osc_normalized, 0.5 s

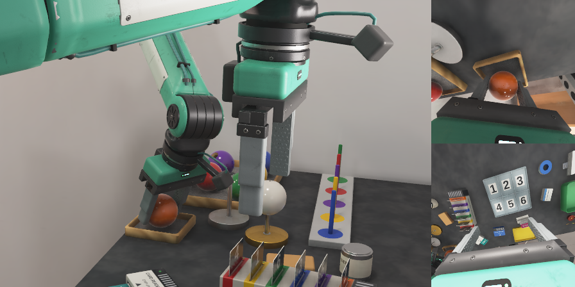R 663 7 268, 0 0 -100, 0 -100 0, 110. L 381 430 35, -36 20 -91, -49 -87 0, 59. Camera 794 -594 480, -28 92 -28, 95 30 4

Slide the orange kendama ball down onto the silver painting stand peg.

[-0.001, 0.000, 0.001, 0.000, 0.000, 0.000, -1.00, 0.025, -0.024, 0.051, -0.297, -0.426, -0.062, 0.11]
